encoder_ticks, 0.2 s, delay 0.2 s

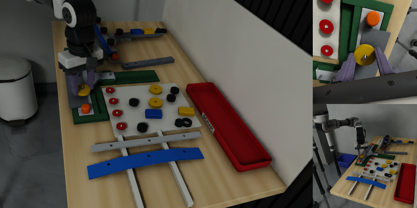R joints -78 81 95 138 99 93 4, 557 44 45, 0 -1 -100, -90 -44 0, 40. Torso joints 637. Base. Camera 512 -601 536, 31 71 -64, 95 -29 15
1155,2970,3128,3621,3180,3103,2093,40,637,0,0,2048

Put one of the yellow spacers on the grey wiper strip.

1152,2960,3152,3613,3196,3090,2101,52,637,0,0,2048
